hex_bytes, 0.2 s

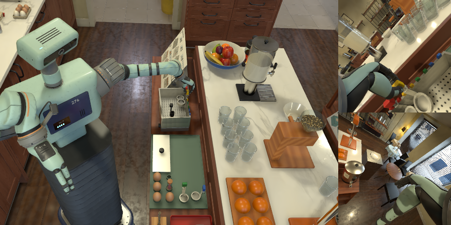R -239 683 388, 0 100 0, 66 0 -75, 81, tips 13 -10 103, 18 89 104, 3 90 105. L 179 1230 1281, 0 100 1, -100 0 -5, 8, tips 13 -28 104, 17 -49 105, 3 -48 105. Base. Camera 1420, 4 74 67, 100 -5 0

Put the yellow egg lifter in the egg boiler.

8008008008008008000008008008008008008008008008007FC7E58847F37FE83FFFF800800800800800800800800800800800800
